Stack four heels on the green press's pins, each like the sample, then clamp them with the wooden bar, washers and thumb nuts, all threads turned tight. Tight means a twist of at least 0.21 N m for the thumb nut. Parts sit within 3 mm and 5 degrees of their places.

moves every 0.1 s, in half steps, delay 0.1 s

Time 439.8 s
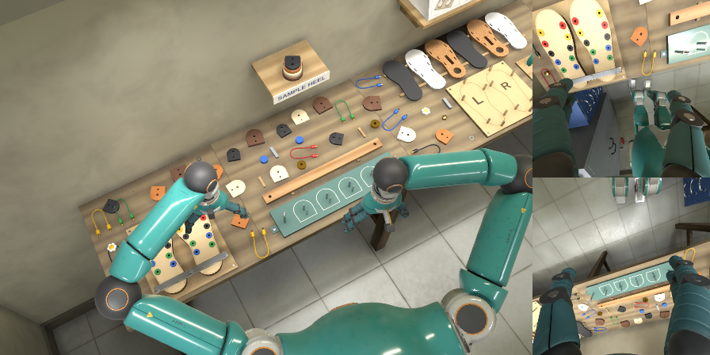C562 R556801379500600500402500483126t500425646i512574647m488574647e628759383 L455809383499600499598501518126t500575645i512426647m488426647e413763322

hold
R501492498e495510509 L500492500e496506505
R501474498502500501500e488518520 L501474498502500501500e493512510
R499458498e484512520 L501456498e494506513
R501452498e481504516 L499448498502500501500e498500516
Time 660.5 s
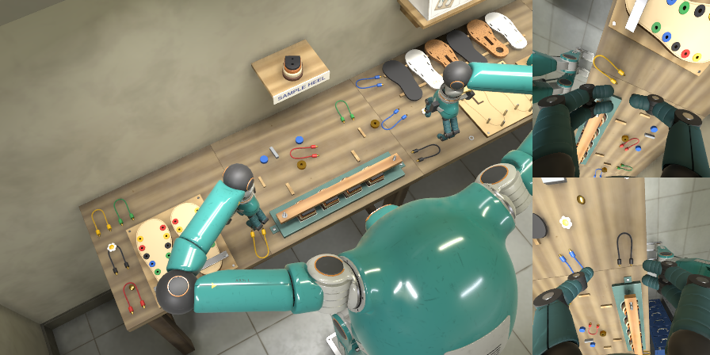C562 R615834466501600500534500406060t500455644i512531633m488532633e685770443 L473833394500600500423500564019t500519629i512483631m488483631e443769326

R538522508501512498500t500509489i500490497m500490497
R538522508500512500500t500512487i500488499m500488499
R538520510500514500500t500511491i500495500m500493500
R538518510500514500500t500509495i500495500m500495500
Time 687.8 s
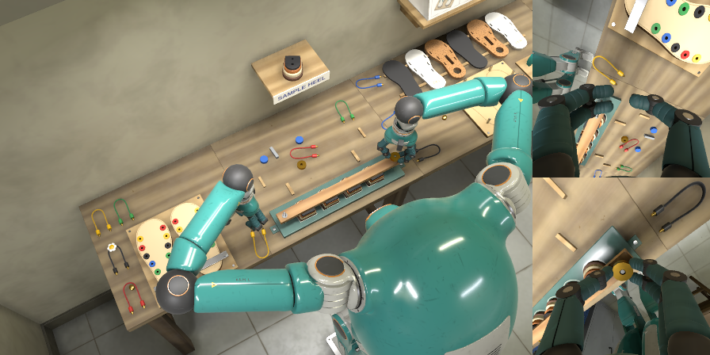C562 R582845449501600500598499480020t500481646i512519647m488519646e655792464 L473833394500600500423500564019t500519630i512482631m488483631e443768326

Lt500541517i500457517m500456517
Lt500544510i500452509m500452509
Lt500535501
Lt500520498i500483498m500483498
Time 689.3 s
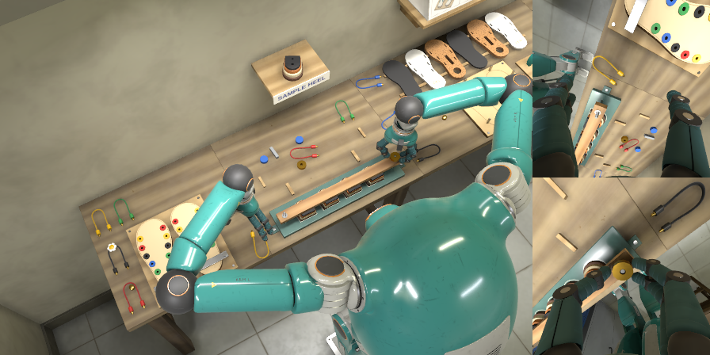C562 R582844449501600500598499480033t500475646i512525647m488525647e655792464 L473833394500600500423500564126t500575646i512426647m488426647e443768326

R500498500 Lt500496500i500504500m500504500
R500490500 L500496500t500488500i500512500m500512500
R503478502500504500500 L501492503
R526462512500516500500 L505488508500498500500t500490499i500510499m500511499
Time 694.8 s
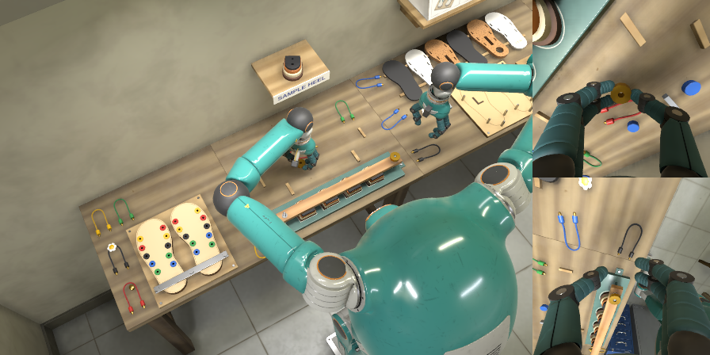C562 R605831465501600500573499432038t500472646i512527647m488527647e678775451 L511854448501600500404501529021t500520645i512483646m488482646e462791387

L469450385498494499500t500491497i500508497m500507498
L466448386500494500500
L466446390499494502500t500490497i500509497m500508498
L467446396497494501500e458452409
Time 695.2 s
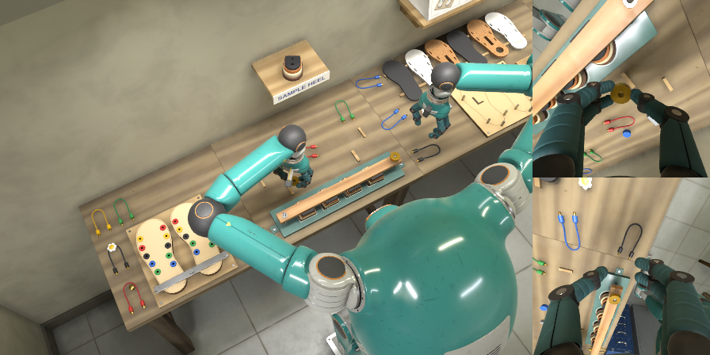C562 R605831465501600500573499432038t500472646i512527647m488527647e678775451 L504843423501600501403500524020t500520645i512483646m488483646e449783368

L474464419498494499500m500507498e470460421
L482484446498496499500
L490502472
L495508492
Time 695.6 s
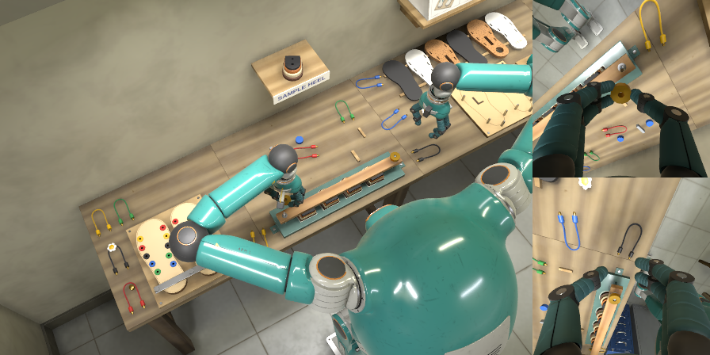C562 R605831465501600500573499432038t500472646i512527647m488527647e678775451 L499836408501600500402501521020t500520645i512483646m488483646e445778355

hold
hold
hold
hold
L500500500
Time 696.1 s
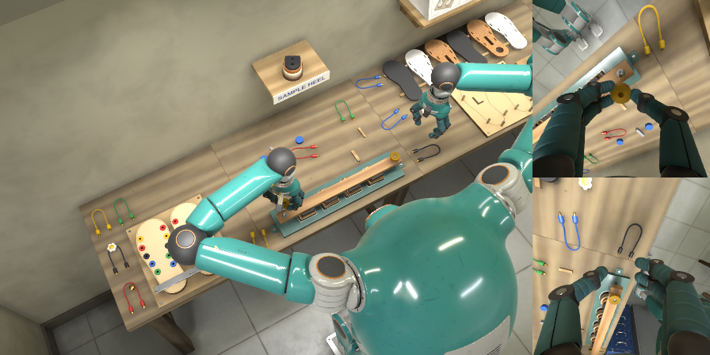C562 R605831465501600500573499432038t500472646i512527647m488527647e678775451 L499837407501600500402501521020t500520645i512483646m488483646e445778355

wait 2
L498506492500498500500
L498514485
L497520482
L497520486
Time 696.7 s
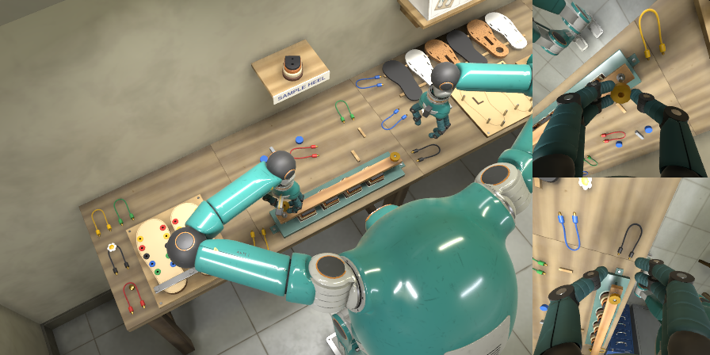C562 R605831465501600500573499432038t500472646i512527647m488527647e678775451 L499840405501600500402501520020t500520645i512483646m488483646e444779353

L499516494
L501512498
L500508500
L500504500
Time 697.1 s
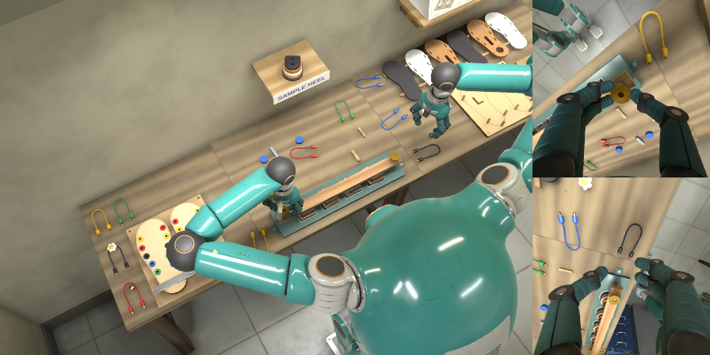C562 R605831465501600500573499432038t500472646i512527647m488527647e678775451 L498843404501600500402501520020t500520645i512483646m488483646e444780352

L500504500
L500504500
L500506500
L500508500
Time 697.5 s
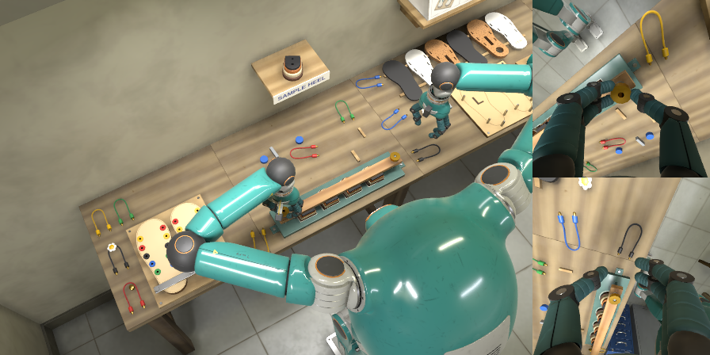C562 R605831465501600500573499432038t500472646i512527647m488527647e678775451 L498844404501600500402501520020t500520645i512483646m488483646e444781352

L500508500
L500510500
L500510500
L500510500
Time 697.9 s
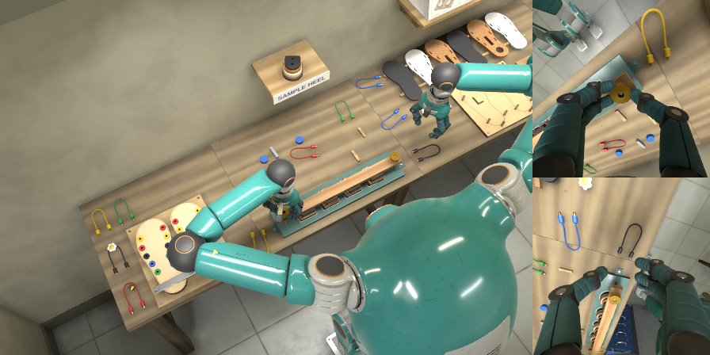C562 R605831465501600500573499432038t500472646i512527647m488527647e678775451 L498846404501600500402501520020t500520645i512483646m488483646e444782352

hold
hold
hold
R498490499
R493480493500494500500
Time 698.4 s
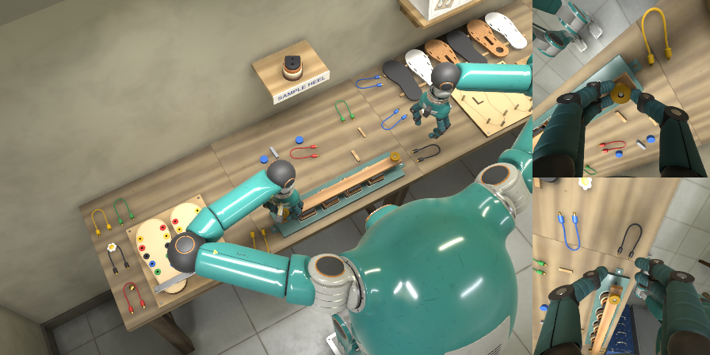C562 R605831465501600500573499432038t500472646i512527647m488527647e678775451 L498846404501600500402501520020t500520645i512483646m488483646e444782352

R471490472500476500500e476504518
R445506448500458500500e456524536
R425518440498448499500e427538551
R416522442497448501500e410546552
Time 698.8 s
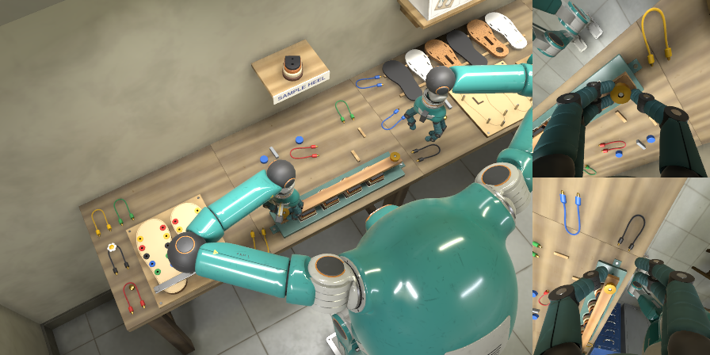C562 R597830457501600500586499450038t500472646i512527647m488527647e668780458 L498846404501600500402501520020t500520645i512483646m488483646e444782353

R427524455499456502500
R446524473499466502500
R471518486500480500500
R489514495500492500500
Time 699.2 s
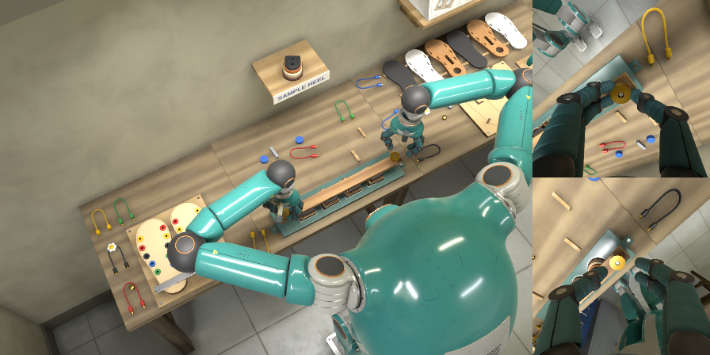C562 R583835449502600500598498478038t500472646i512527647m488527647e654787464 L498846404501600500402501520020t500520645i512483646m488483646e444782353

hold
R500504500
Li500508498
hold
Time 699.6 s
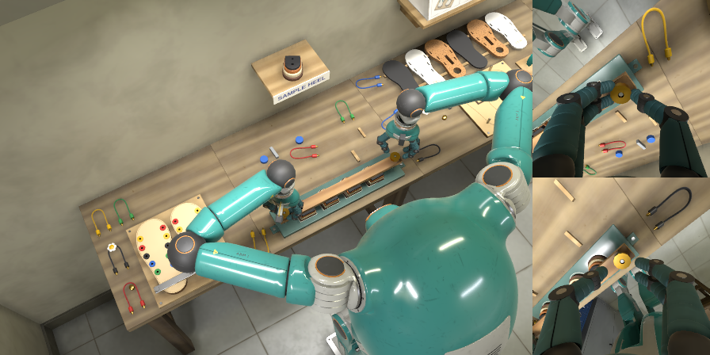C562 R582837448502600500598498480038t500472646i512527647m488527647e654788464 L498846404501600500402501520020t500520645i512483646m488483646e444782352

hold
R502510504
R504522505
R503528502
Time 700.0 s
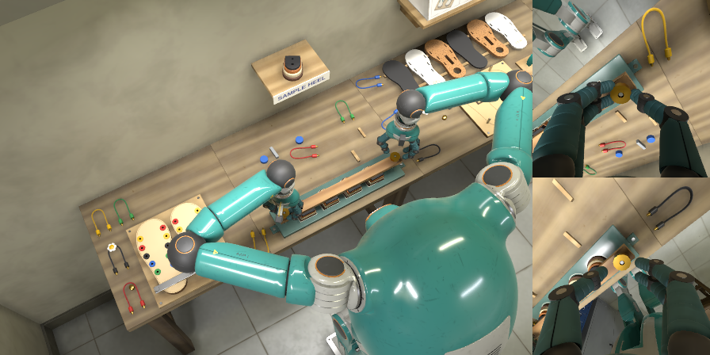C562 R583839449502600500598498480038t500472646i512527647m488527647e654789464 L498846404501600500402501520020t500520645i512483647m488483646e444782352

R502528501
R500522500
R499514502501500503500t500506500i500495500m500496500
R499508502i500494500m500495500
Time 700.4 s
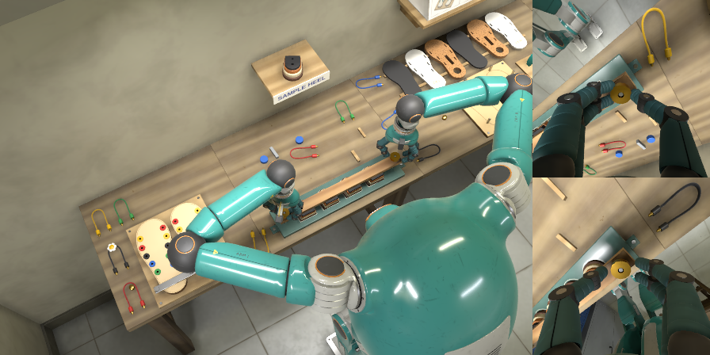C562 R583844449501600500598499480036t500473646i512526647m488526647e655791464 L498846404501600500402501520020t500520645i512483647m488483646e444782352

R500504500500500500500t500506500m500495500
Rt500506500i500494500m500495500
Rt500506500i500494500m500495500
Rt500501499i500494499m500495500
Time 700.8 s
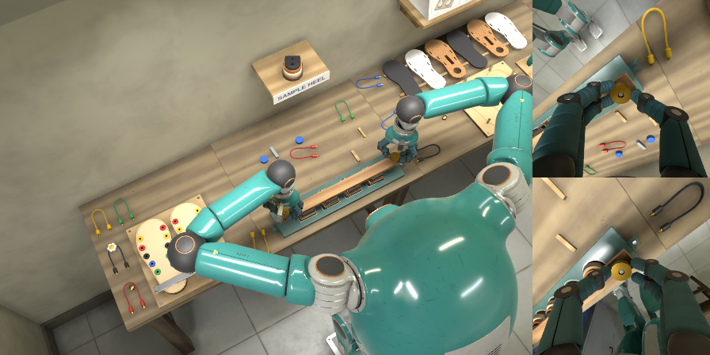C562 R583844449501600500598499480023t500479646i512519647m488520647e655792464 L498846404501600500402501520020t500520645i512483647m488483646e444782352

Rt500500499i500494500m500495500
R500502500500508500500t500506498i500497499m500498499 L500502500502508501500t500489496m500508497
R500502500500546500500t500512496i500495498m500496498 L500502500502548501500t500488495i500509497
R500500500500590500500t500517494i500492496m500493497 L500504500499590502500
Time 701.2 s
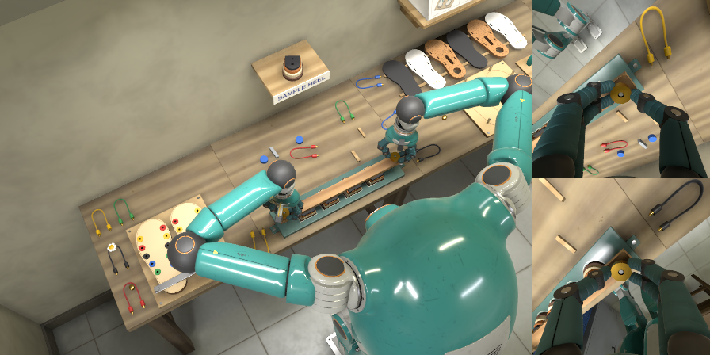C562 R583845449501600500594499466021t500480646i512517647m488518646e655792464 L499846404501600501406500534019t500520645i512483647m488483646e444782352

R500500500500610500500t500514495i500492497 L500504500499612502500
R500500500500612500500t500515495i500491497m500492497 L500502500500616500500e500496500
R501500498500614500500i500490497m500491497 L498502499500616500500
R501500498498614499500 L498502499502616501500
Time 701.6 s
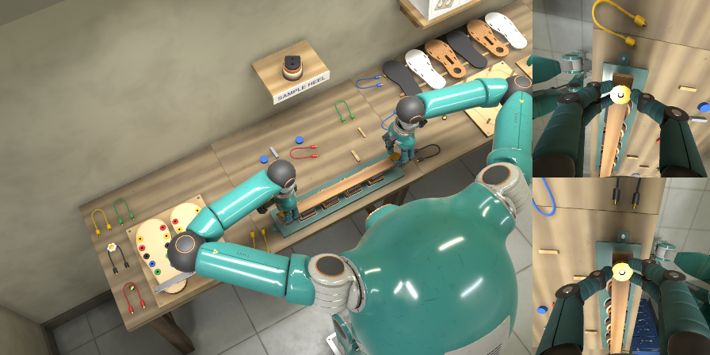C562 R583845449501600500537500407019t500481646i512517647m488518646e655793463 L499847404501600500463500593019t500520645i512483646m488483646e444782353

R501500498498614499500e499498502 L500502500502616501500
R498500499500614500500 L500502500502616501500e501494503
R498500499500612500500 L498502499500616500500
R498500499500612500500 L497502501500616500500
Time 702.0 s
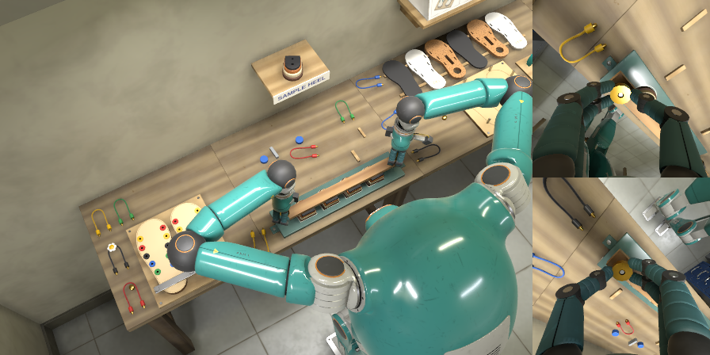C562 R583845449501600500455501411019t500481646i512517647m488518646e655793464 L499847404501600500547500588019t500520645i512483646m488483646e444781353

R498500499500614500500 L497502501502616501500
R498500499500614500500 L497502501502618501500e502496501
R497500501500614500500 L497502501500616500500
R497500501500614500500 L499502502500616500500
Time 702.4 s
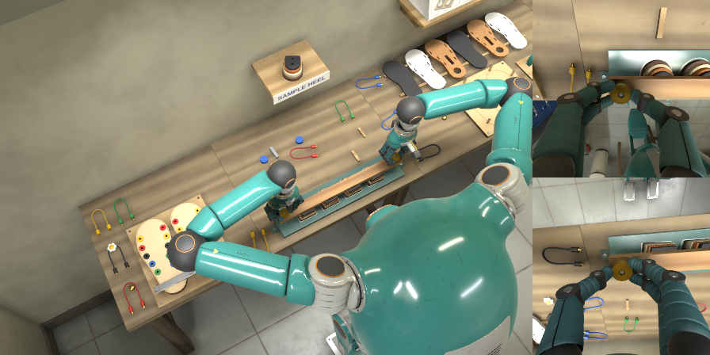C562 R583845449501600500403501476019t500481646i512517647m488518646e655795464 L499847404501600500598499521019t500520645i512484646m488483646e444781353

R499500502500614500500e501498498 L499502502502616501500
R499500502500614500500 L499502502502616501500
R498500503500614500500 L499502502500616500500
R498500503500614500500 L499502502500616500500e500494500
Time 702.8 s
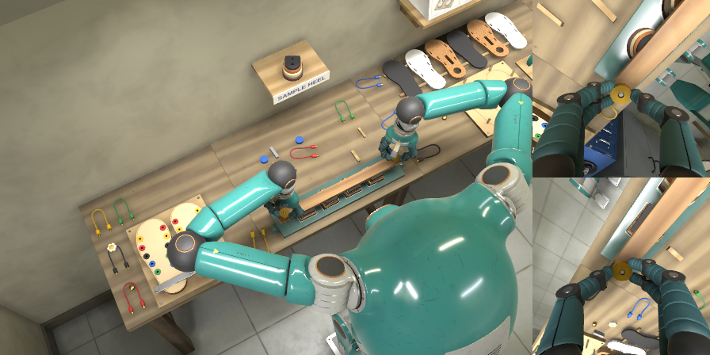C562 R583845449501600500418501557019t500481646i512517647m488518646e655795463 L499847404500600500580500440019t500520645i512484646m488483646e444781353

R498500503500614500500 L499502502500616500500
R500500504500614500500 L499502502500616500500
R501500503500614500500 L499502502500616500500
R501500503500614500500e502500501 L499502502502616501500t500491497i500507498m500506498e503496502
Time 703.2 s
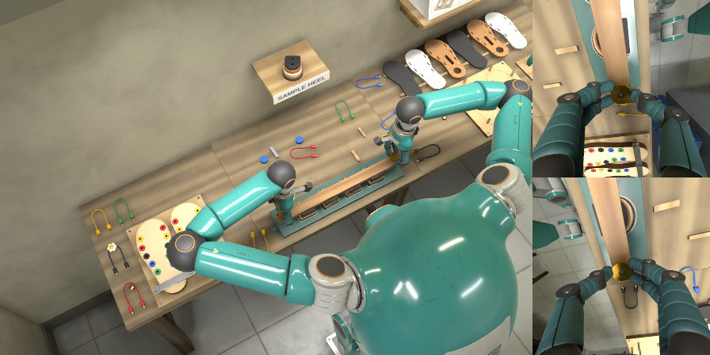C562 R583845449501600500489501599019t500481646i512517647m488518646e655797463 L498847404501600500505500400019t500520645i512484646m488483646e444781353

R501500503501614498500 L499502502501614503500t500497499i500502499m500502499
R501500503501614498500t500511496i500492497m500494498 L499502502499606502500t500501500i500499500m500499500
R501500503500614500500t500504499i500497499m500498499 L499502502500566500500t500502500i500498500m500498500
R502500504500606500500t500499500i500501500m500501500 L500502500500524500500t500503500i500497500m500496500
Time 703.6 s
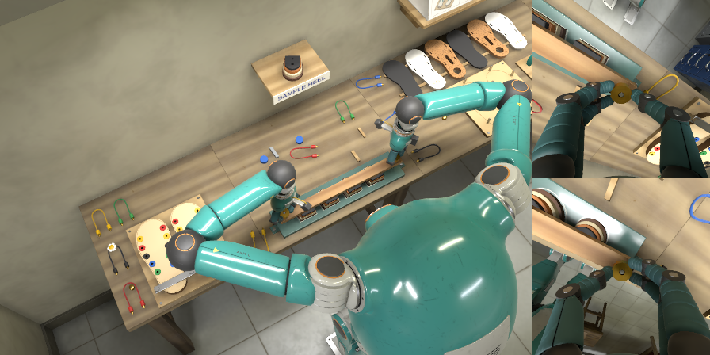C562 R583845449501600500568500573020t500481646i512517647m488518646e655798463 L498847404501600500439501421023t500522645i512482646m488482646e444780353

R503500502500566500500t500498500i500502500m500502500 L500502500t500504500i500496500m500495500
R502500501500524500500t500497500i500504500m500504500
Rt500497499i500505500m500505500 Lt500501500i500495500m500496500
Rt500495499i500507500m500505500
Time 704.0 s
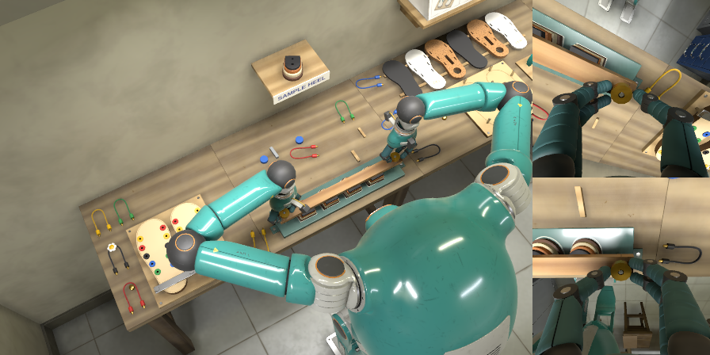C562 R583845449500600500587500550027t500476646i512520647m488521646e655798463 L498847404500600500437500422031t500526645i512478646m488477646e444780353

Rt500496499i500505500 Lt500500501
R500502500500464500500t500498500 L500500500500464500500
R500502500500416500500 L500500500500416500500t500501500m500499501e500496500
R500500500500388500500t500501500 L500500500500390500500
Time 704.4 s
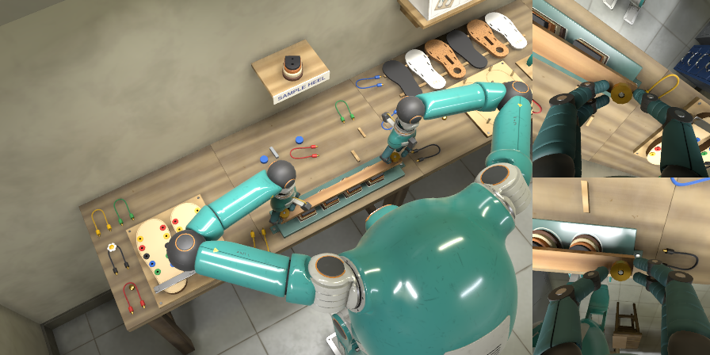C562 R583845449501600500568500573035t500473646i512525647m488525646e655798463 L498847404500600500463500407033t500526646i512475646m488476646e444780353

R500498500500382500500 L500500500501382498500
R500500500500382500500 L500500500501380498500
R500500500502382501500 L500500500498382499500
R500500500502380501500 L500500500498382499500e501498503
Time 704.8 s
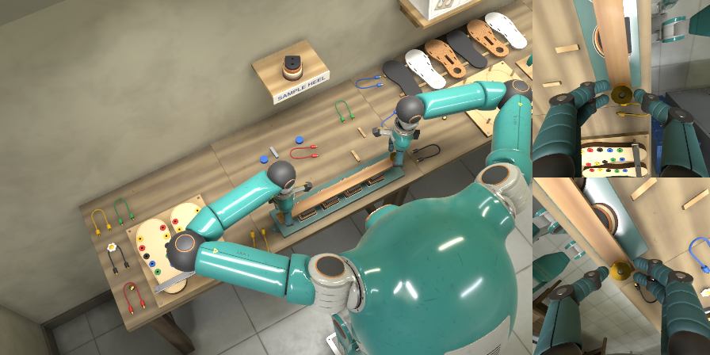C562 R583845449501600500486500599034t500474645i512525647m488525646e655797463 L498847404500600500549500413034t500526645i512475646m488475647e444781353

R500500500500382500500 L500500500500382500500
R500500500500382500500 L500500500500380500500
R500500500500380500500 L500500500500380500500
R500500500500380500500 L500500500500382500500e500498500
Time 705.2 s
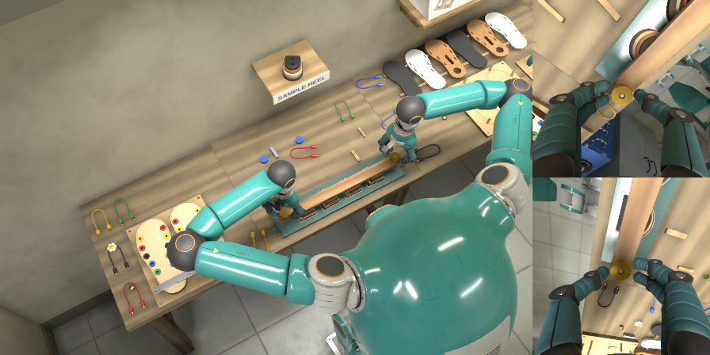C562 R583845449501600500414501551034t500474645i512525647m488525646e655796463 L498847404500600500599500483034t500526645i512475646m488475647e444782353

R500500500500380500500 L500500500501382498500
R500500500500382500500 L500500500501382498500
R500500500500382500500 L500500500500380500500
R500500500500382500500 L500500500500380500500e500500500
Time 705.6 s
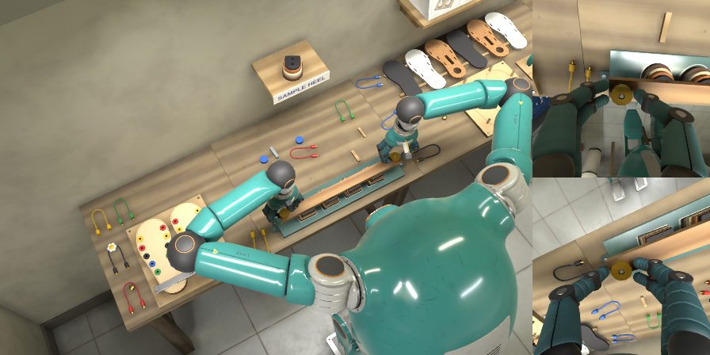C562 R583845449501600500407501464034t500474645i512525647m488525646e655795463 L498847404500600500575499567034t500526645i512475646m488475647e444782353

R500500500500382500500 L502500501500382500500
R500500500500382500500 L500500500498382499500
R500502500500380500500 L500502500498382499500
R500500500500380500500 L500500500500382500500e500498500
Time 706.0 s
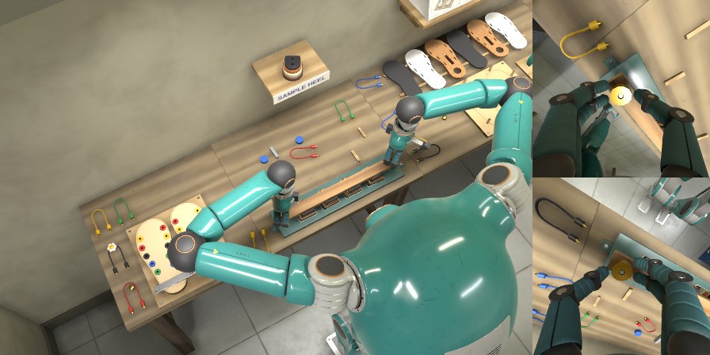C562 R583845449501600500470500405034t500474645i512525647m488525646e655794463 L498847404501600500495500600034t500526645i512475646m488475647e444783353

R500500500500382500500 L500500500500380500500
R500500500499382502500 L500498500500380500500
R500500500499380502500 L500500500500382500500
R500500500502382501500 L500500500500382500500e498498499
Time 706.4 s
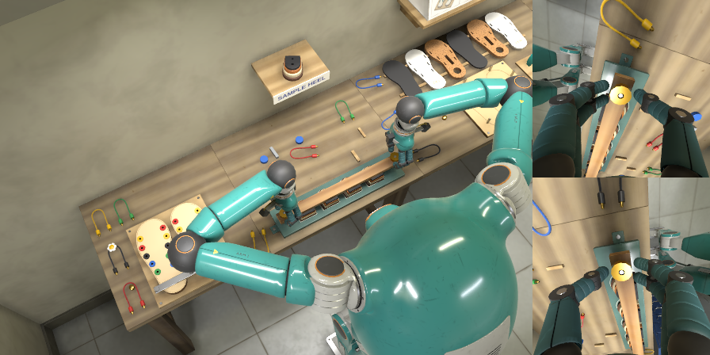C562 R583845449501600500556499417034t500474645i512525647m488525646e656793463 L498847404500600500419500558034t500526645i512475646m488475647e444783353

R500500500502382501500t500502500i500498500m500499500 L500502500500382500500t500499500i500501500m500502500
R500500500500380500500t500505500i500494500m500496500 L500500500500382500500t500496500i500505500m500505500
R500500500500382500500 L500498500501382498500m500505500
R497500498500416500500t500505500i500494500m500496500 L501498498501416498500t500496500i500505500m500505500
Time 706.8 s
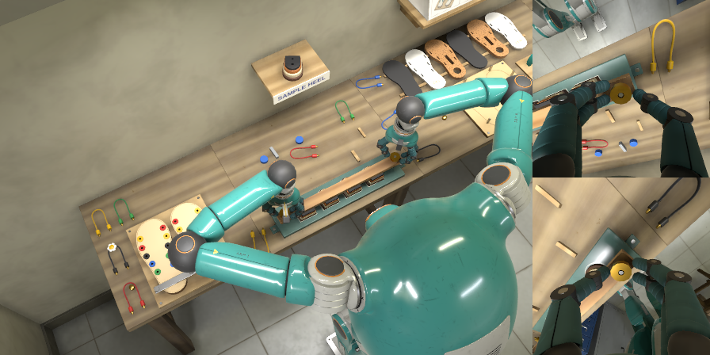C562 R583845449501600500600499491027t500477645i512521647m488522646e655792464 L498847404500600500404500473028t500524645i512479646m488478647e444784353

R496498495500464500500t500505500i500494500m500496500 L502494497500464500500t500496500i500505500m500506500
Rt500499500i500494500m500496500 L502494497t500496500i500505500m500505500
Ri500499499m500496500 Lt500501500i500505500m500506500
R499500497t500505498i500496498m500498499 Lt500498499i500501499m500502499
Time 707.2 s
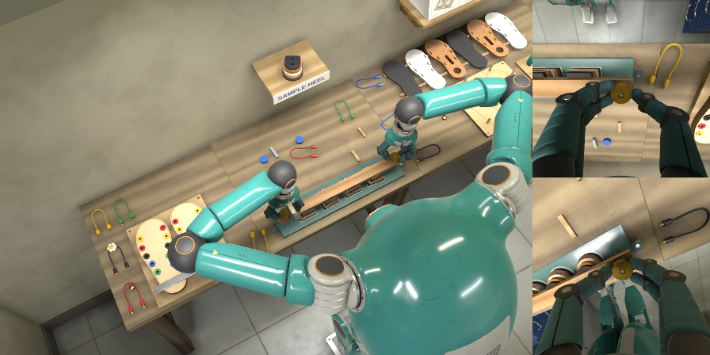C562 R583845449501600500600499507024t500478646i512519647m488519647e655792464 L499846404500600500409500459023t500523646i512483647m488483647e444783353

Rt500511497i500492497m500495498 Lt500492497i500504498m500505497
Rt500515495i500488496m500491497 Lt500487495i500507497m500508496
Rm500491497 Lt500486495i500508497m500510496
R501498498500502500500i500487496 L500498500500502500500
R501498498500536500500m500491497 L500498500500534500500e500492500
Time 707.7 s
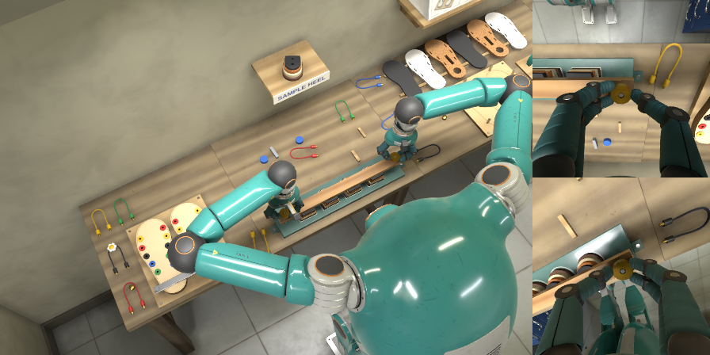C562 R582845449501600500600499506021t500481645i512518647m488519646e655792464 L499846403500600500409500459020t500521645i512483646m488483646e444783353

R499500497500584500500e500496500 L500498500500578500500
R499500497500612500500 L501498498500602500500t500488496
R499500497500618500500 L501498498500608500500
R499500497500620500500 L501498498500612500500
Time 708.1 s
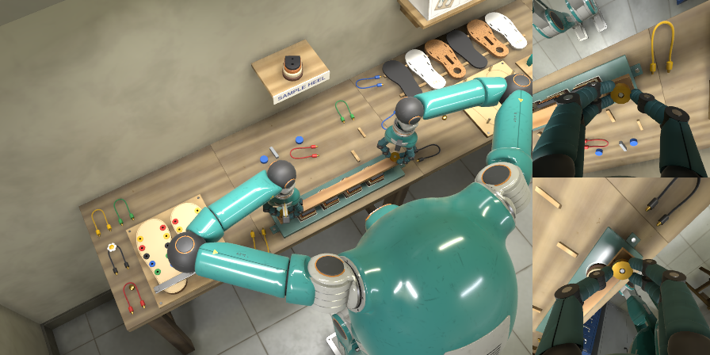C562 R582845449501600500585499447020t500481645i512518647m488518646e655792464 L499846403501600500401501516020t500520645i512484646m488483646e444783352

R499500497500620500500 L501498498500612500500e501494503
R500500496500620500500 L503498499502610501500
R500498496499620502500e500498500 L503498499502610501500
R499498497499620502500i500490496m500494498 L501498498500612500500
